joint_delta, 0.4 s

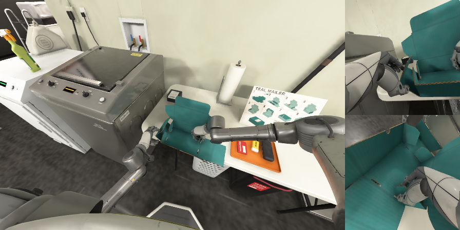R joints 67 41 -101 99 53 -34 11, 594 -89 766, 10 -25 -96, 23 95 -22, 0, tips 17 41 134, 23 56 131, 4 52 125, -10 105 133. L joints -13 22 -27 108 -43 -22 82, 531 195 816, 59 -32 -74, -81 -18 -56, 51, tips 14 -26 134, 24 -92 136, 6 -94 135, -11 -101 131. Torso joints 767. Base. Head 11 46. Camera 132 16 1466, 68 13 -72, 19 -98 0

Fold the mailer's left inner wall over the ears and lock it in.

R502494494493512499494500t506528488i500492496m502494496r500499500 L514433475529533348496533t496524500i501488499m500493500 B500500500
